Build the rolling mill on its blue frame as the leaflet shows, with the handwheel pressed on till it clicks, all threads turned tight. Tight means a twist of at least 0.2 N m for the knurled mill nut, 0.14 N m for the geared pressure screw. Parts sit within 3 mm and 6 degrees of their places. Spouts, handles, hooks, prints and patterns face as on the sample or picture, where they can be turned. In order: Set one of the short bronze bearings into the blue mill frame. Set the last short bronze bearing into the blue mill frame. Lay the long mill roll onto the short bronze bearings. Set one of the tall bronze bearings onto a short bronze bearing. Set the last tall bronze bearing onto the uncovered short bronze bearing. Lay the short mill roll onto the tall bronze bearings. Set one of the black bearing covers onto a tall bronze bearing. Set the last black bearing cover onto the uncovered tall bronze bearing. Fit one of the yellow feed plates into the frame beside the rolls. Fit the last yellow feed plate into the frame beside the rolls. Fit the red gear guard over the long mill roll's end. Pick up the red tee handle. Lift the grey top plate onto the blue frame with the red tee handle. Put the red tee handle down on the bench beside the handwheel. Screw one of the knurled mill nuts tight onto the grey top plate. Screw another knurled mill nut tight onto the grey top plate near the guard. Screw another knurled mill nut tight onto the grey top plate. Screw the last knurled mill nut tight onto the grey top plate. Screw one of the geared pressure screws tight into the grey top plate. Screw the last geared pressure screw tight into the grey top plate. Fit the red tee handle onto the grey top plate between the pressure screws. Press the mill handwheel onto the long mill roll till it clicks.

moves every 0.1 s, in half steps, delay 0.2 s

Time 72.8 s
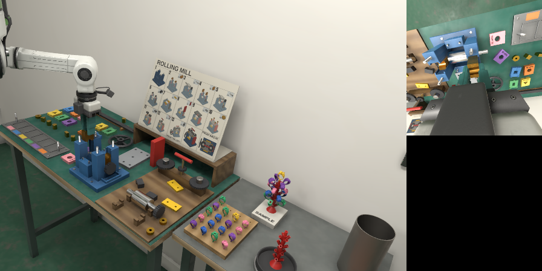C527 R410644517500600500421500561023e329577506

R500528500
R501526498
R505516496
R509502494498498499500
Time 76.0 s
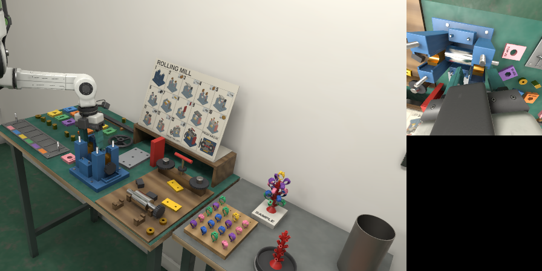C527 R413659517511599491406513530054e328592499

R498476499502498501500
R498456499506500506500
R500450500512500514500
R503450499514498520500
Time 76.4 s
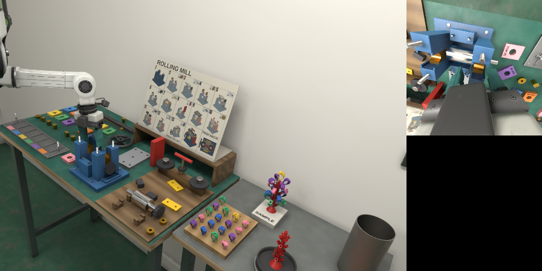C527 R413656517510599492405512530053e328592499

R511442490510490515500e528456535
R523436477504480505500e526468527
R548450456500470500500
R568474438500462500497
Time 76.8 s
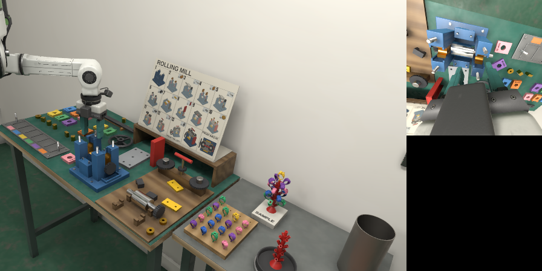C527 R415642515500600500403500523053e333581507

R580492427500458500500
R580504427500458500500
R578514426500458500500
R580520427500456500500
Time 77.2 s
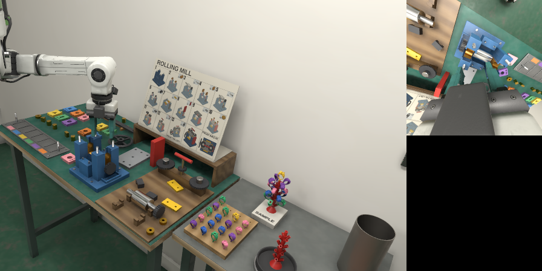C527 R431639501500600500400500494050e349587512

R579522428500456500500e598536504
R576528429500458500500e599514506
R576532429500458500500e598516501
R575536431500458500500e593534486
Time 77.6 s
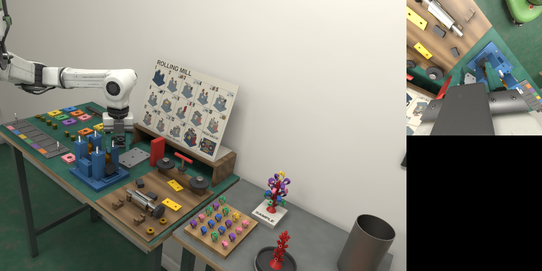C527 R446643487500600500406500467050e365593513

R574542432500458500500e588546471
R569548437501458498500e578550463
R561558441501458498500e564550459
R551564451498462499500
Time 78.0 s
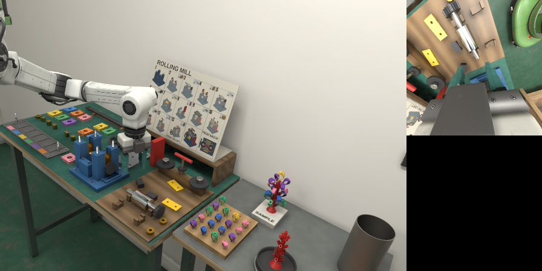C527 R462652472499600500420499440050e386599511

R532558470498472499500
R514546488501484498500
R504524498
R500508500
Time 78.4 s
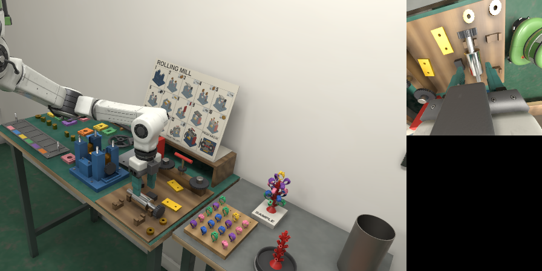C527 R471666464500600500438500421050e397610501

hold
hold
hold
R497512501500498500500
R496526502
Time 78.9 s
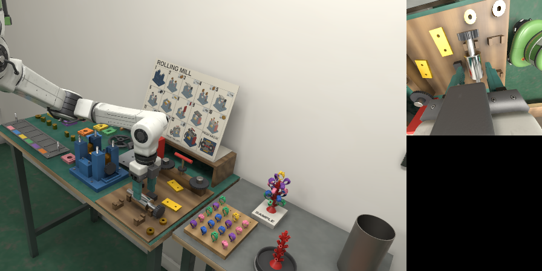C527 R471667464500600500438500421050e397611501

R497532501
R498530499
R500528500
R500526500
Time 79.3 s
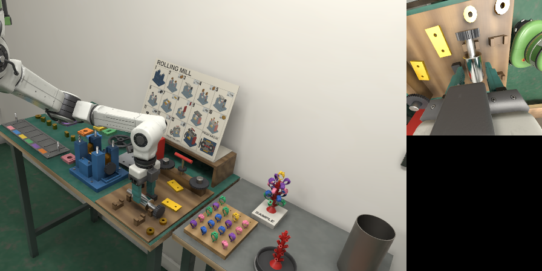C527 R471671464500600500439500421050e396613500

R500516500
hold
hold
R498498499500500500460
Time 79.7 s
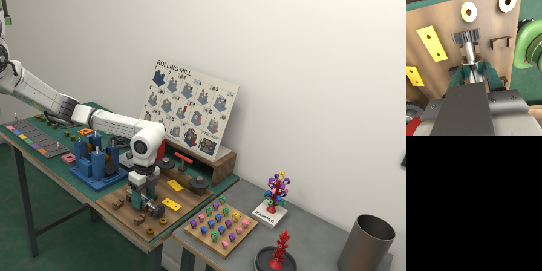C527 R471677464500600500439500421050e395614499

R498500499500500500460
R500500500500500500460
hold
R500498500500500500460
R500498500500500500490
